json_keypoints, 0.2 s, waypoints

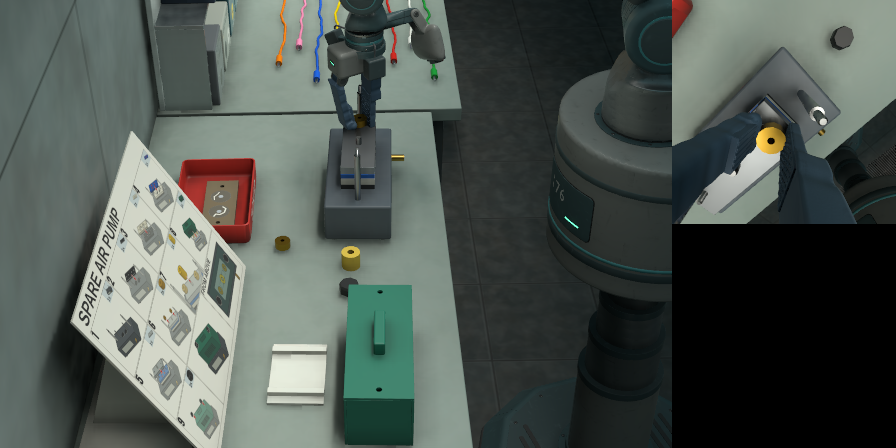R 450 -211 132, -1 -1 -100, -98 -17 1, 23. Camera 965 1348 1146, -22 -77 -60, -95 30 -2
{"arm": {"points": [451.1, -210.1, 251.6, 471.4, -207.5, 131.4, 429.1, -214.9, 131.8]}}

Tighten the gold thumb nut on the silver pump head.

{"arm": {"points": [451.1, -204.5, 251.3, 460.5, -208.5, 131.3, 441.8, -201.4, 131.3]}}
